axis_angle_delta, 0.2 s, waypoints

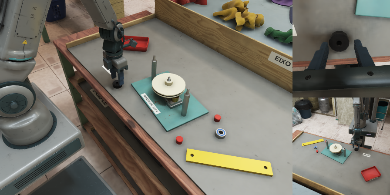R 441 26 51, 1 0 -100, -11 -99 0, 47. Base. Camera 15 -579 661, 50 51 -70, 71 -70 0

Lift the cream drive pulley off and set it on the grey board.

position: 1.0 -2.0 3.3; rotation: 0.34 0.08 0.94 1.3; gripper: 4.4
base: 0.0 0.0 -0.1
